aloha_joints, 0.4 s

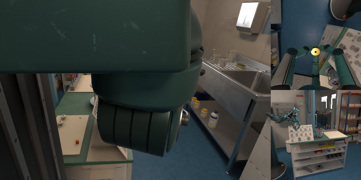R joints -65 68 58 -42 -110 -121, 380 494 317, 0 0 -100, -97 24 0, 21, tips 0 -19 153, 16 9 153, -16 9 152. Torso joints 688. Base. Camera 29 -205 655, 15 89 -43, 99 -14 5
[-1.140, 1.178, 1.007, -0.739, -1.923, -2.117, 0.14, 0.000, -0.019, 0.153, 0.016, 0.009, 0.153, -0.016, 0.009, 0.152, 0.688, 0.000, 0.000, 0.000]

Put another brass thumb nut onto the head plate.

[-1.139, 1.180, 1.001, -0.737, -1.921, -2.115, 0.04, 0.000, -0.009, 0.149, 0.006, 0.000, 0.148, -0.009, 0.003, 0.148, 0.688, 0.058, 0.003, 0.112]
